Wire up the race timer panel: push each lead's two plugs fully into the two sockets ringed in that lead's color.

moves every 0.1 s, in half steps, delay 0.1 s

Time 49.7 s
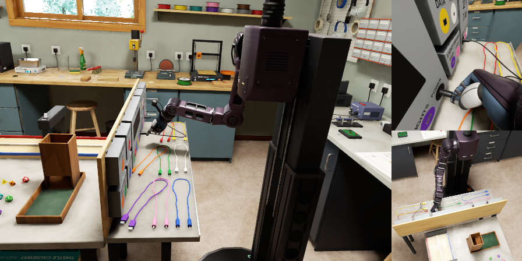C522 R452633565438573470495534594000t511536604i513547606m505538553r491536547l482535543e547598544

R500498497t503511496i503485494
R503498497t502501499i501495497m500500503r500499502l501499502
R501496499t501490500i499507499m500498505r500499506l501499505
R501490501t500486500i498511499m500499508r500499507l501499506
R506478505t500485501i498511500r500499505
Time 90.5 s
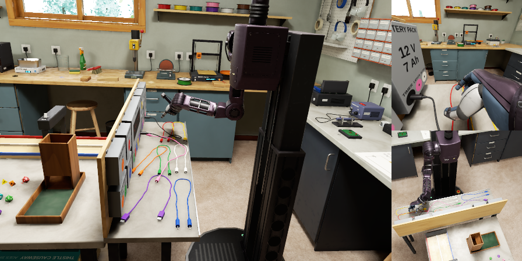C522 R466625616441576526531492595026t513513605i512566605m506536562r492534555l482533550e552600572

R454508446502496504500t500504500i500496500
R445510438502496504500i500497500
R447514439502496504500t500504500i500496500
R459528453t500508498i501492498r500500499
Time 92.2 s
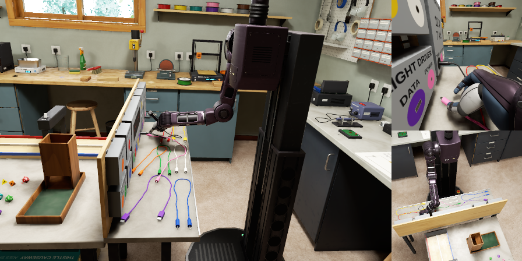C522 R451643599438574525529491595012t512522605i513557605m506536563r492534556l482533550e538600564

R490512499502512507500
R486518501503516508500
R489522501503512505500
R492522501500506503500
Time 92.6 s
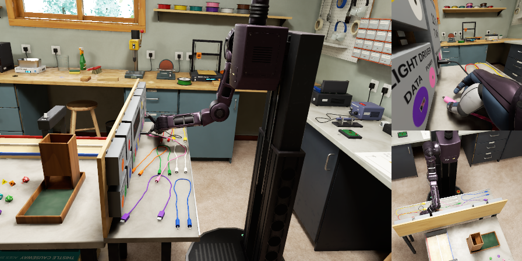C522 R449646600437571532537491592012t512522605i513557605m506536563r492534556l482533550e533599562

R496520502
R497516500
R499510499
hold
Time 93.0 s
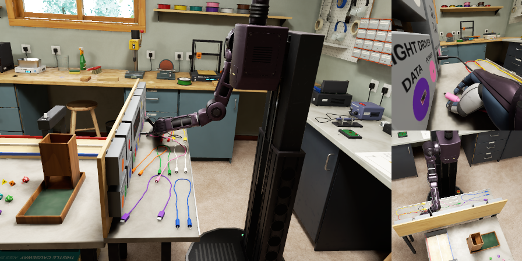C522 R448649600437570533539492592011t515524604i513557605m506536563r492534556l482533550e529598562

R499506501501500499500t497498500
Rt496497500
hold
R500508500t496502501i500494500
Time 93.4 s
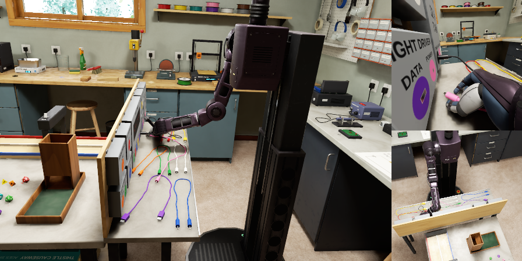C522 R448649600437570533539491592010t516524604i513557605m506536563r492534556l482533550e529598562

R500512500t497502501
R501514501t497502501i501494500
Rt496504500i501493500
R500514500t496505500i501492500
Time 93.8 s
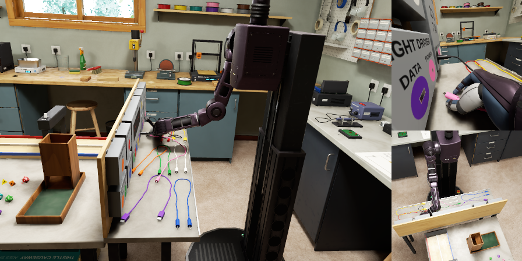C522 R448649600436569534539491592007t517525605i513553606m506536563r492534556l482533550e529598562

Rt495506499i500491499
R500508497t495506499i500490498
R504496496t496505498i501490497
R510482495496496499500t497514495i503481493m500500498r500500498l500500499
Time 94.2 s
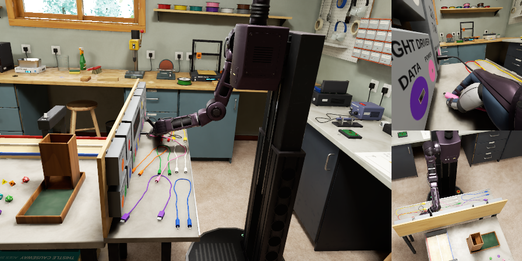C522 R448649600437570534539491592003t516528605i513550607m506536563r492534556l482533550e529598562

R517464496492490501500t499523491i505473488m500500497l501500498
R521456503486482504500t500520493i503479491r500500497
R522458509482474505500t501517494i503482493m500500497l501500498e568506550
R516466515479468505500t501520493i503480491m500500497r500500498l500500498e566498585
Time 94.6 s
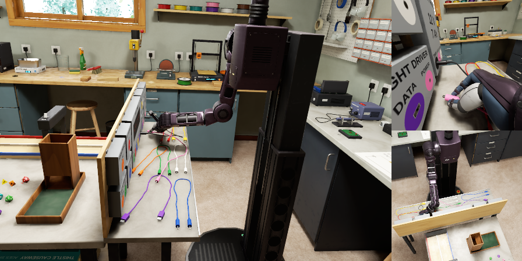C522 R451643600434571523531498595002t513527605i514547606m506536560r492534553l483533548e537600563

R514470515476466506500t502522492i505477490r500500498l500500498e559490603
R511472512475466504500t502524490i505475488m500500497r500500498l500500498e552486586
R508472509476466506500t503526489i506473487r500500498
R506472508476466506500t502523491i505476489m500500497r500500498l500501498
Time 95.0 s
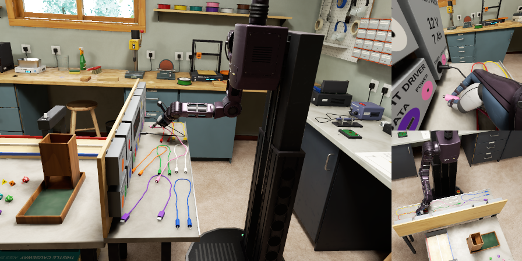C522 R454638602429571499511513599002t513527605i513547606m506537557r492534551l482533546e549598580

R505474510476468506500t502521492i504478490r500500498
R501480508476470506500t502519494i504480492m500501498r500501498l500501498
R493492507479472505500t501516494i503483493
R486500504486480504500t502519494i504480492m500501499r500501499l500501499
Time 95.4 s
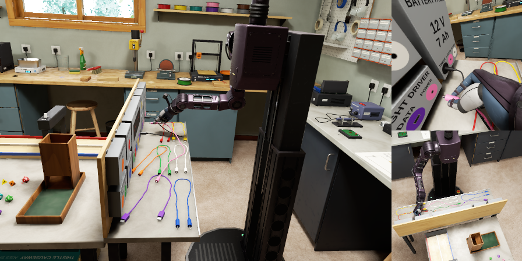C522 R454632603430564469486530594002t513527605i513547606m506537554r492534549l482534544e556593594

R480502501t501517494i503482493
R480500498t501514496i501485495r499501499
R487500497
hold
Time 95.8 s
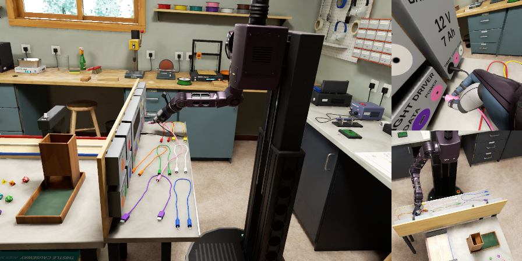C522 R451632604431562462480534592003t512527605i513547606m506538553r492535548l482535543e553591599

R500500497t502515495r500501499
hold
hold
R497498497499504499500
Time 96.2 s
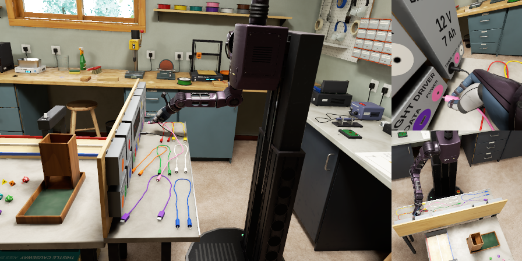C522 R450632603431562462480534592003t512526605i513546606m506538553r491536547l482535543e553591599

R496498496500508497500
R493496496501516496500
R490496496501520493500
R490496496501518493500
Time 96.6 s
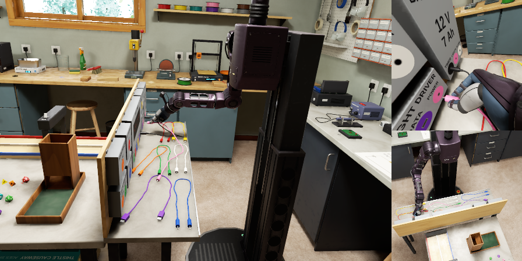C522 R449632603430564467488534593003t512526605i513546606m506538553r491536547l482535543e551592597

R493498496501512496500
R497500497501506499500
R499498499500504500500
hold
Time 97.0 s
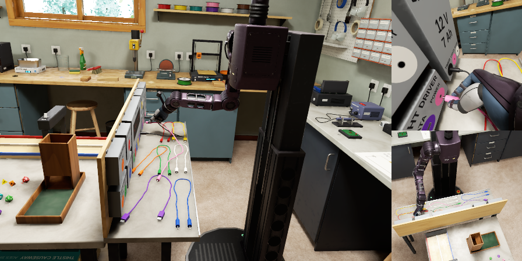C522 R448632603430566473496534594003t512526605i513546606m506538553r491536547l482535543e548594592

hold
hold
R499500499501500499500
R494500500e491498508
R493500499e491498508
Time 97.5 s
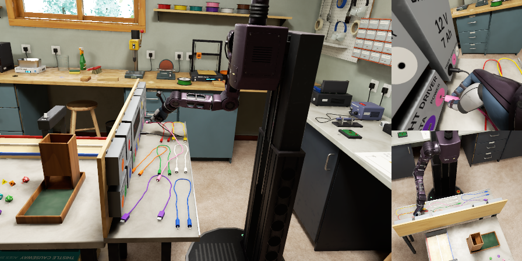C522 R448632603430566473496534594003t512526605i513546606m506538553r491536547l482535543e548595592

R494500498
R494500498499502499500
R494498498500506497500t501516495
R494498498500508497500
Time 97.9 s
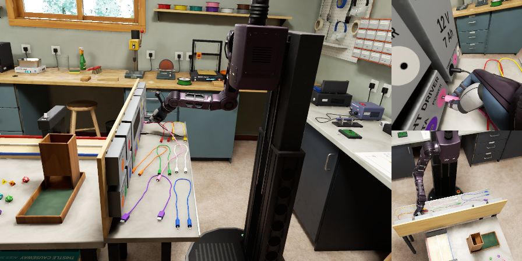C522 R447632603430566474498535594003t512526605i513546606m506538553r491536547l482535543e546594593

R494498495501508499500t502517495i503485494
R496500496t503519494i503482493
Rt504521492i504480491
Rt505522492i502477489
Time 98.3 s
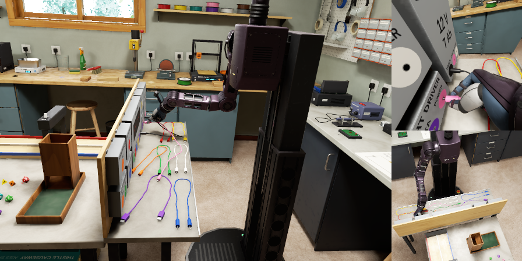C522 R446632603430567477502534594002t510528605i516547607m506538553r491536547l482535543e544595591

Rt505524490i503474487
Rt506522492i504477490
Rt506525490i504475488
Rt507526489i505473486
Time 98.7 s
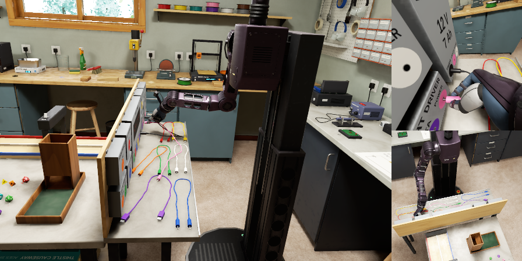C522 R446632603430567477502534594001t508528605i514546606m506538553r491536547l482535543e544595591

R500500497500496500500
R505500497499492501500
R508498499500490503500
R507498498t507524491i504478489
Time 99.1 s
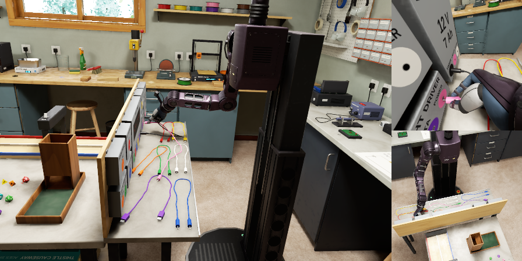C522 R447632603430567475499534594001t507528605i514545606m506538553r491536547l482535543e545595592

Rt507517495i503484494
Rt507515496i502487495
hold
Ri503486495
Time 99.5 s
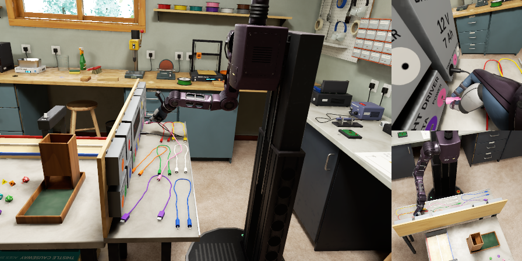C522 R447632603430566474497534594002t507526605i514544606m506538553r491536547l482535543e547594592

hold
hold
hold
hold
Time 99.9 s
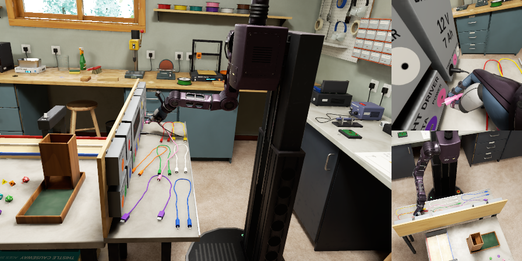C522 R447632603430566474497534594000t506529604i521541605m506538553r491536547l482535543e547594592

Rt507510498i494493497m500500501r500500501
hold
Rt508511498m500499502r500499502l500499502
hold
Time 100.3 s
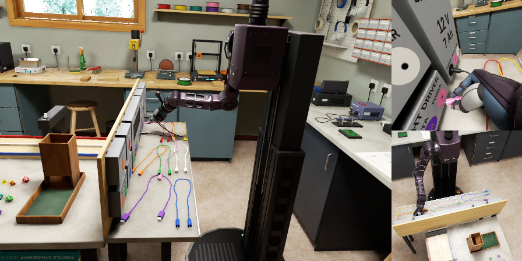C522 R447632603430566474497534594001t505527605i514543605m506538554r492536548l482535543e547594592

Rt508516496i502489496r500500501
Rt507518495i502488495r500501500l501500500
Ri502487495m500501499r500501499l501501499
R501500499t507517495i502488495r500501498
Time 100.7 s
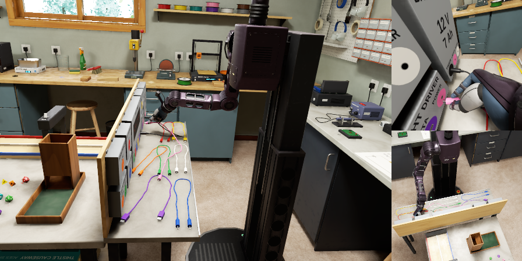C522 R447632603430566474497534594002t507526605i514543606m506537555r492536549l482534544e547594593

R503500500t506515496i502488495m500501498l500501499
Ri500490496
Rt507514497
hold
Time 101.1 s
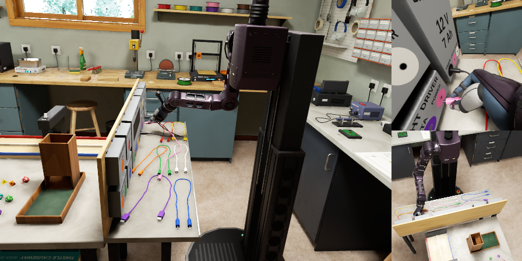C522 R447632603430566474497534594001t506527605i515543606m506538553r492536547l482535543e547594593

Rt508513497m500500501
Rt507513497r500499501
Rl500499501
hold
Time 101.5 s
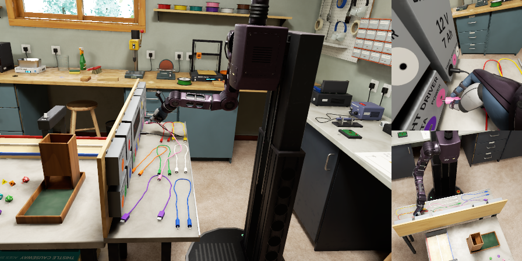C522 R447632603430566474497534594002t508527605i515544606m506538554r492536548l482535543e547594593

Rt506513497m500499501
hold
R503498497500502500500
R503498497500506497500
R501498496500514494500
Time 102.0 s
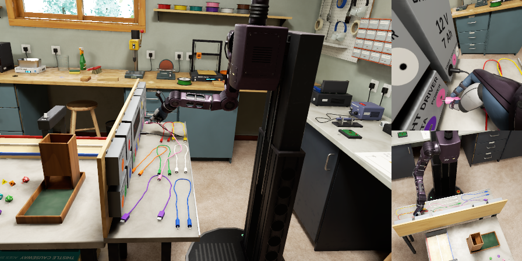C522 R448632603430566474498534594001t508527605i515544606m506537555r492535548l482534544e547594592

R501496496501524490500
R500496494501530490500
R502496494502526491500
R501498496501518493500
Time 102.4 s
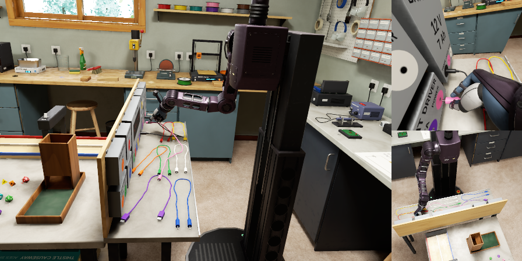C522 R448631603431571486515534593001t508527605i515544606m506537555r492535548l482534544e543596587

R501498499501510496500
hold
R500498497500502500500
R500498497
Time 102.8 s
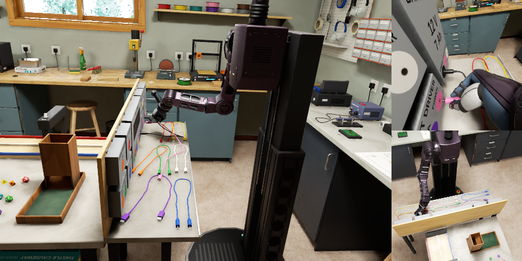C522 R448631603432572490522533592001t508527605i515544606m506537555r492535548l482534544e541597584

hold
hold
R499500499501498501500
R497500500500496503500
R496500499
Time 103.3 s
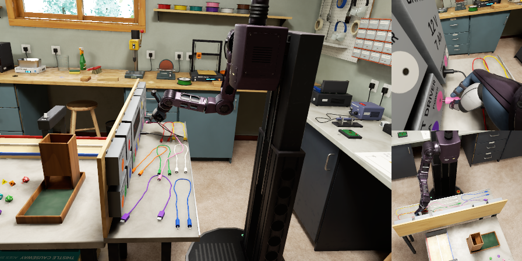C522 R448631603431572490521533592001t508527605i515544606m506537555r492535548l482534544e541597584

R496500499
R494500498e493496507
R491500498
hold
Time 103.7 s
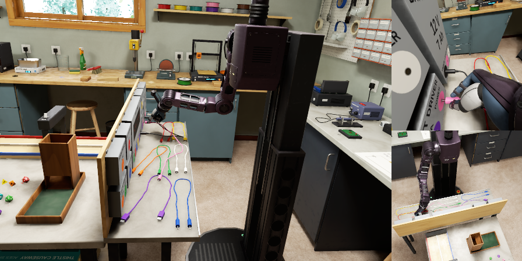C522 R447631603431572489520533592001t508527605i515544606m506537555r492535548l482534544e540597584

R494498498
Rt507514496i501487495
Rt507515496i501486494m500501499l500501499
Rt507516495i501484493r500501499
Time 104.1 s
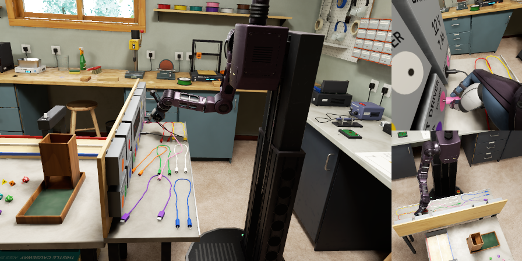C522 R446631603431572489520533592000t508528605i516544606m506537555r492535548l482534544e539597585

Rt507517495i501482492
Rt507519494i501481491m500500499
Rt508520494i503482492
hold
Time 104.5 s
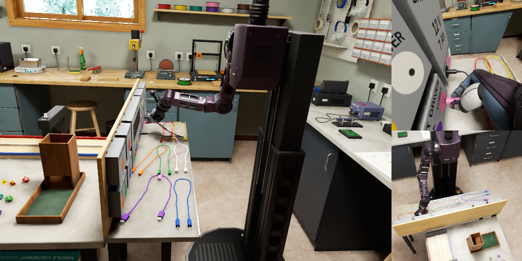C522 R446631603431572489520533592001t507527605i514543606m506538553r492536548l481535543e539597585

R497500497
R497500495501504499500
R494500492501506499500
R491500492
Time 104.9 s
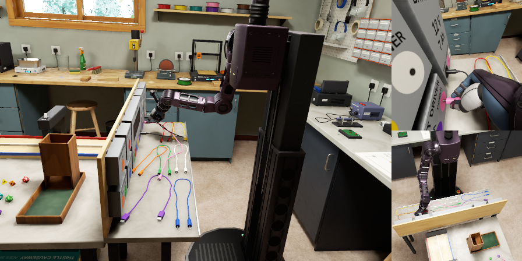C522 R446631603431572491522533592000t507528605i514544606m506538553r492536547l481535543e539597584

R490500494
hold
hold
hold
hold
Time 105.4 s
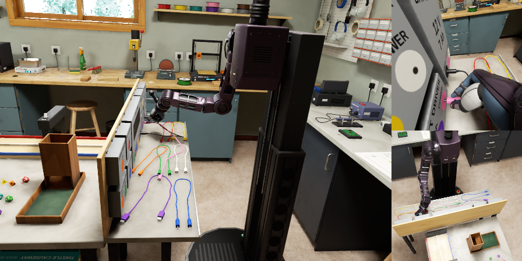C522 R446631603431572492523532592000t506528605i514544606m506538553r492536547l481535543e538597583

hold
R497500497t509517495r500500499
R501500499
R504500501i503483492
R506498500t508517495i503483493
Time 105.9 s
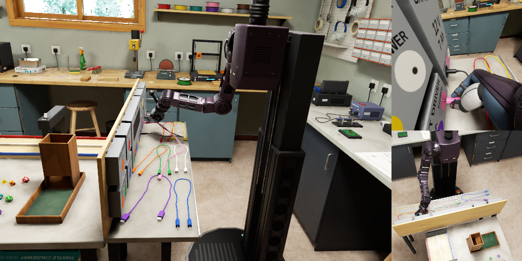C522 R446631603431572492523533592000t507528605i514544606m506538553r492536547l481535543e538597583

hold
Rt507513497i501487495
R501500499t507510498i501491497r500500501
Rm500500501l501499501
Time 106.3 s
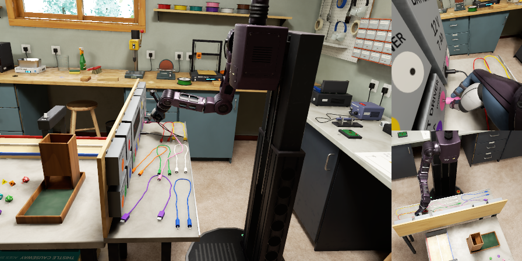C522 R447631603431572491523533592001t507527605i514543606m506538553r492536547l481535543e539597583

Rt506511498m500499502r500499502
Rl501499502
hold
hold
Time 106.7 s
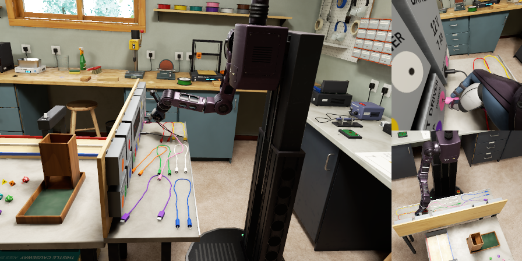C522 R447631603431572491523533592002t509526606i515543606m506537555r492535549l482534544e539597583

R501502501499496504500
R500504503499492510500
R499502501499492510500
R497500500t504511497m500500501r500500501
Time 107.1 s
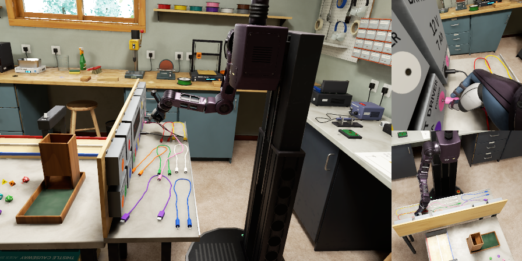C522 R447631603429570489519534592002t509526606i515543606m506537555r492535549l482534545e541597584

R496500499
R494500498
R494500498
R494500498t505512497i501489496
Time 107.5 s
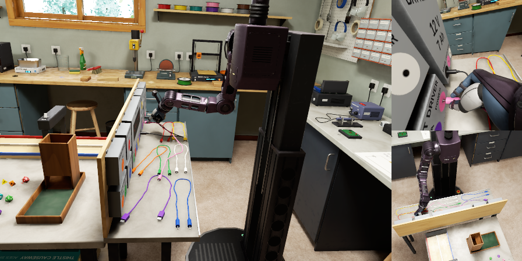C522 R446631603428568488517534592001t508526605i515543606m506537556r492535550l482534545e541597585

Rt505513497i501488495m500500499r500500499l500500499
Rt505515497i501487495l500501499
R496500496t506516496i502486494m500501498r499501498
Rt506517495i503484493l500501499
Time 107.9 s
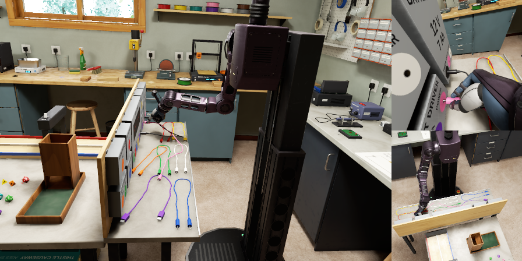C522 R446631604428568488517534592001t507526605i514543606m506537555r492535549l482534545e541597585

Rt507517495m500501498r500501498l500500499
Rl500500499
Rr500500499
R498500496
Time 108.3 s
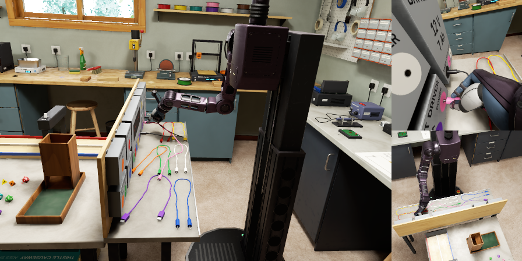C522 R446631603428568488517534592001t507527605i514543605m506538553r492536547l482535543e541597585

R503500497
R507500498
R508498497t506515496i502486494
Rt505511497i501490496
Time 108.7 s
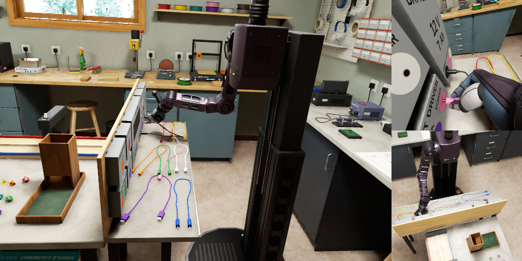C522 R447631603428568488517534592001t507527605i514543605m506538553r491536547l482535543e542597585

R503498497t505510498i500492497m500499501r500500501l500500501
Ri500491497m500499502r500499502
R497500497m500499503l501499502
hold
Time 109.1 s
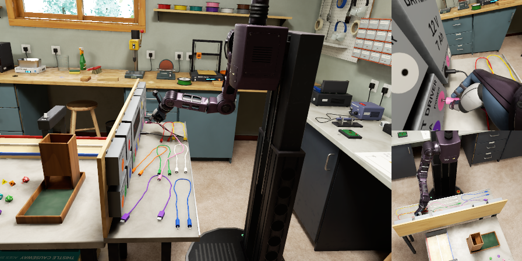C522 R447631603428568488517534592002t508526605i514543606m506537554r491536548l481535544e542597585

hold
Rt505513497i501493497r500500501
hold
hold
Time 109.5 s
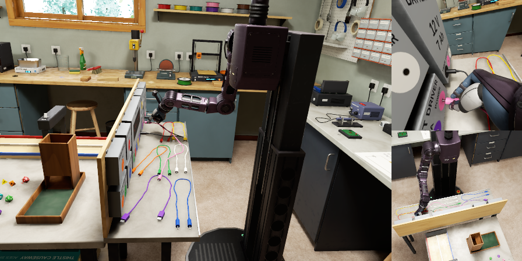C522 R447631603428568488517534592002t508525606i515542605m506537556r492535549l482534545e542597585

hold
R500500500
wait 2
R500498500
R499498499
R496498499
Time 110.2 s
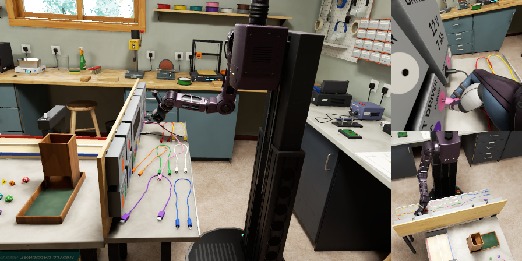C522 R447631603428568488517534592002t508525606i515541605m506537556r492535550l482534545e542597585

hold
R494500498
R494500498t504514497
R494500498
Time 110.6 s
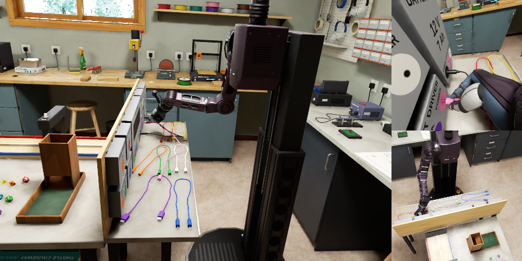C522 R446631603428568488517534592001t507525606i515541605m506537556r492535550l482534545e541597585

Rt505515496i501492497r500500499
Rt506516496i501491497m500500499l500501499
R496500496t507517496i502490496m500501498r500501498
Rt507518495i502488495l500501498
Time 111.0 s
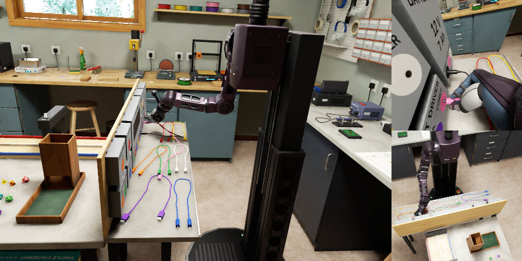C522 R446631604428568488517534592000t506526605i514541605m506537556r492535549l482534545e541597585

Rt507518495i502486494m500501498r500501498
Rt505510497i500494498
Rt504506499i498498499m500499500r500500501l500499500
R501500499t505505499i499499499m500499502r500499502l500499502
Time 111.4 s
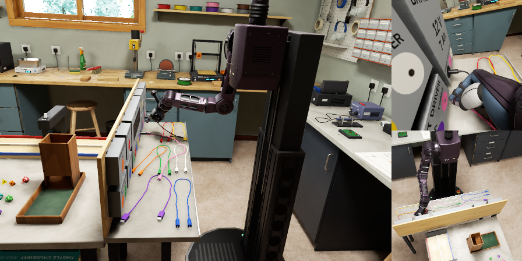C522 R445631603428568488517534592000t508536603i517537604m506538553r492536547l482535543e541597584

Rt505505499i499500500m500499504r500499503l501499503
Rt505503500i499502501m500500504r500499503l501499503
Rm500500504r500499504l501499503
Rt505502500i500502501m500500503
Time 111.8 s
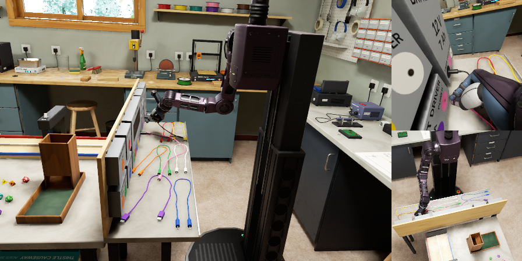C522 R445631603428568488517534592000t508534604i515539604m506537557r492535550l482534546e541597584

Ri500502501m500500503r500499503l500500502
Ri500501500m500500503l500500502
Rt504504499i500499499m500500501l500500501
Rt504502499i500501500
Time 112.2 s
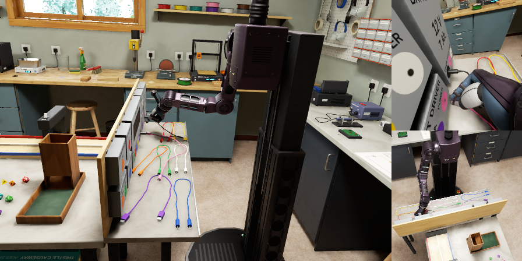C522 R445631603428568488517534592000t509534604i515540605m506537561r492534554l482533549e541597584

Rt504501500i500503501m499500500
Rm500500501l500500501
Rt503503500i500502501
Rt503503499i500501500
Rt503503499i500500499
